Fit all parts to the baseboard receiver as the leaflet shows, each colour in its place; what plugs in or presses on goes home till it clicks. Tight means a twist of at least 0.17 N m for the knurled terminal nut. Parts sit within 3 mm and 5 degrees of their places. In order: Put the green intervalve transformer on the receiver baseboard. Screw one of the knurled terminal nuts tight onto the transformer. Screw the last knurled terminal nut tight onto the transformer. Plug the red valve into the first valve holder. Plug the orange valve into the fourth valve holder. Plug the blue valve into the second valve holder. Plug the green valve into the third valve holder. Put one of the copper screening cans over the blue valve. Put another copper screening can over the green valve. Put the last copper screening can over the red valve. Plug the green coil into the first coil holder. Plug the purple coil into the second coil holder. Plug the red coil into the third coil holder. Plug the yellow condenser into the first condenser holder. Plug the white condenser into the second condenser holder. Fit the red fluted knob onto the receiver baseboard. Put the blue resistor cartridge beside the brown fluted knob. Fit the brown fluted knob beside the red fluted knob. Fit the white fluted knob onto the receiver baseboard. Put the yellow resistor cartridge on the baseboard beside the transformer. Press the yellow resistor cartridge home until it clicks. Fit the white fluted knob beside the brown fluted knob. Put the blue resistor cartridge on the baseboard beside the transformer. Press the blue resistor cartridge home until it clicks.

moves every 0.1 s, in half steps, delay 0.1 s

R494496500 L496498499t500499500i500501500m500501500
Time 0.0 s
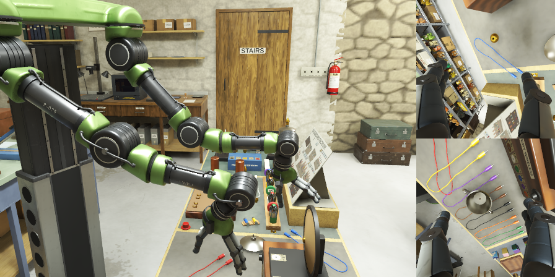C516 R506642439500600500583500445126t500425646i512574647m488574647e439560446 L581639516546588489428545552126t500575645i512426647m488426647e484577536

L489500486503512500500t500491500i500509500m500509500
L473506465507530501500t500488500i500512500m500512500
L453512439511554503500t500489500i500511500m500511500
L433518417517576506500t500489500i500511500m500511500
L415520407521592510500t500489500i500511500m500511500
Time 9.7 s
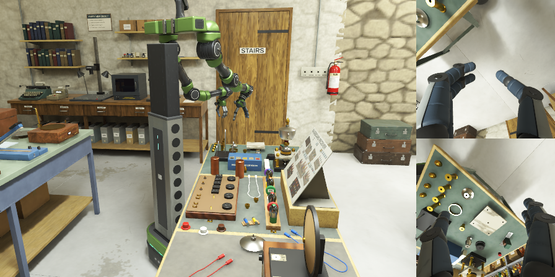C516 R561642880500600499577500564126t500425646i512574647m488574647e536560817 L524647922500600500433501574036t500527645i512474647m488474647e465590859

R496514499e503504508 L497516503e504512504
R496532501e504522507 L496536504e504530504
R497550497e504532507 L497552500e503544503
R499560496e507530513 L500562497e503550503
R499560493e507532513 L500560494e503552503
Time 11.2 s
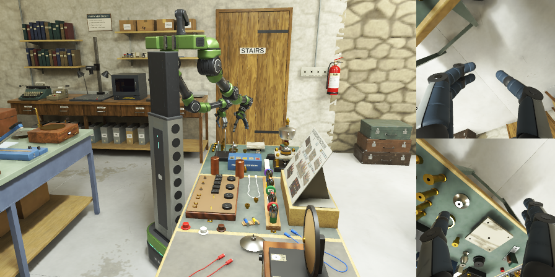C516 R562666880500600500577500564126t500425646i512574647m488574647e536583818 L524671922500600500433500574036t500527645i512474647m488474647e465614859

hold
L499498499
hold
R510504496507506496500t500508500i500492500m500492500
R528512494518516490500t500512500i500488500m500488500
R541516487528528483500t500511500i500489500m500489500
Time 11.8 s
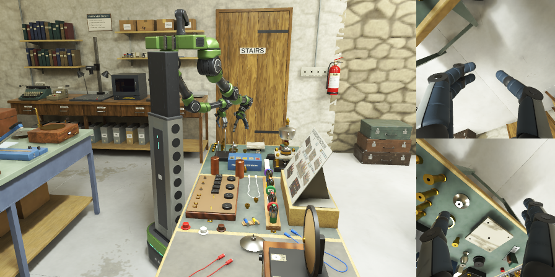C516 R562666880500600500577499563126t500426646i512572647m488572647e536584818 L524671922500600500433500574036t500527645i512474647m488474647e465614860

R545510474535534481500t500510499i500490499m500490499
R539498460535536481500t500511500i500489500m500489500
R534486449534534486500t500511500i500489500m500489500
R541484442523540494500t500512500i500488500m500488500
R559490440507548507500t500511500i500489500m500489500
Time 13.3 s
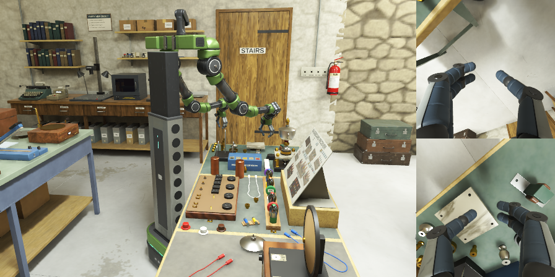C516 R609670847506599508580500440035t500476642i512528645m488528645e548604782 L524671922500600500433500574036t500527645i512474647m488474647e464614859

R623528416504588490500
R599532432501560493500
R566526453500532494500i500501500m500501500
R534516474
R513506490
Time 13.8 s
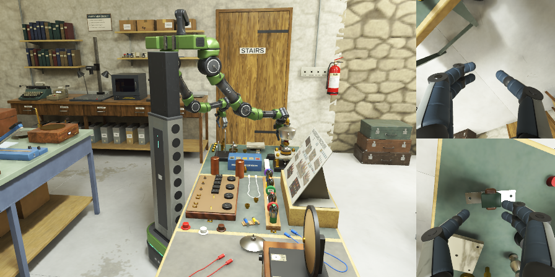C516 R635676830515599504525500403057t500462645i512536647m488536647e554603774 L524671922500600500433500574036t500527645i512474647m488474647e465614860

hold
hold
hold
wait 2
R496496499
hold
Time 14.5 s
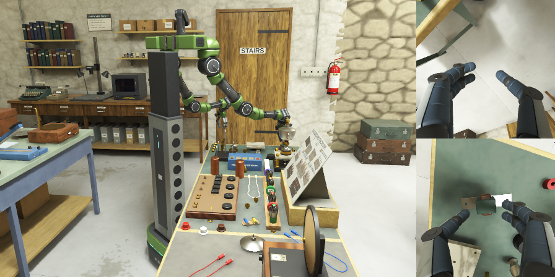C516 R637677828517599504524500403057t500462645i512536646m488536646e555602774 L524671922500600500433500574036t500527645i512474647m488474647e465614860

hold
hold
hold
R501518499t500505500i500495500m500495500 L510484479500504500500
R504538499 L525470455500512500500
R503552497i500495500m500495500 L546452422500526500500
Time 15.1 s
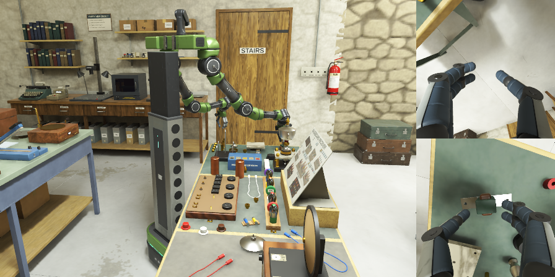C516 R637678828517599504524500403054t500464645i512535647m488535647e555602774 L525670921500600500433500575036t500527645i512474647m488474647e465614859

R501552499t500504500 L560442399500540500500
R499536499t500514497i500489498m500489498 L569434382500552500500
R497518497t500507500i500493500m500493500 L573432375500560500500
R496506499t500504500i500496500m500496500 L574434371499562499500
Rt500513497i500490498m500490498 L574438371499562499500
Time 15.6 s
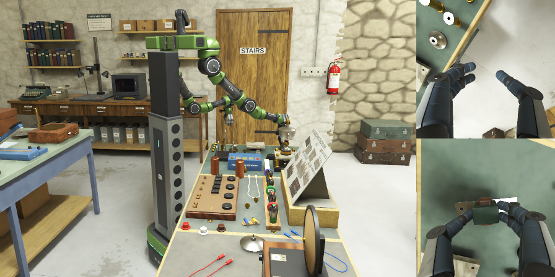C516 R638687828517599504524500403039t500472645i512528646m488528646e560597777 L538658899500600500460500592036t500527645i512474647m488474647e466615851

Rt500526490i500481494m500481494 L574444374497558500500
R496496499t500529487i500477492m500477492 L572452379499550501500
R492478497t500530487i500475492m500475492 L560468396500534500500
R483458497500498500500 L545484421500520500500
R466434495503496500500 L525494452
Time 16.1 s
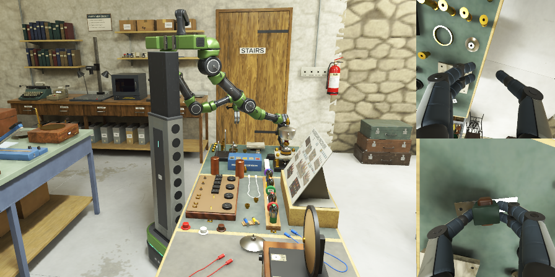C516 R637686828516599504524500403036t500474644i512527646m488527646e560597776 L553648875500600500494500600036t500527645i512474647m488474647e471614843

R443416492503496500500 L508498477
R416398485503494503500 L499498493
R397386482503490503500
R383376479504488504500
R374374477506486506500
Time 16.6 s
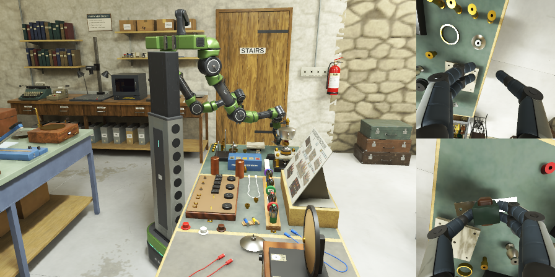C516 R624668826515599507528502404036t500474644i512527646m488527646e543611770 L555648870499600500497500600036t500527645i512474647m488474647e473613841

R370374478506484506500
R368376477504484507500
R366376477504484507500
R364378475504484507500
R363382477504484507500
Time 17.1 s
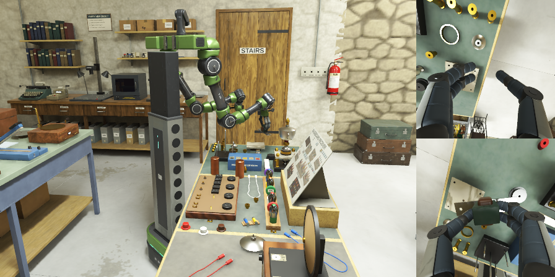C516 R597644821511599512538507408036t500474644i512527646m488527646e526619763 L555648870500600500497500600036t500527645i512474647m488474647e473613841

R367392478504486507500
R381414481
R402438485
R436464490
hold
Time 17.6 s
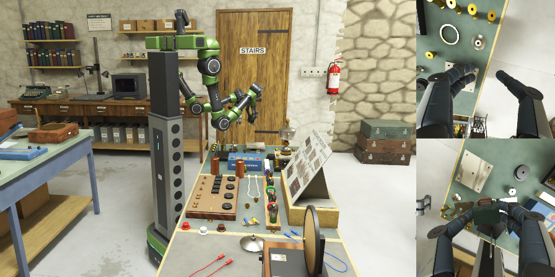C516 R573626817507599515544510411036t500474644i512527646m488527646e516622759 L555648870500600500497500600036t500527645i512474647m488474647e473613841

hold
hold
hold
hold
hold
hold
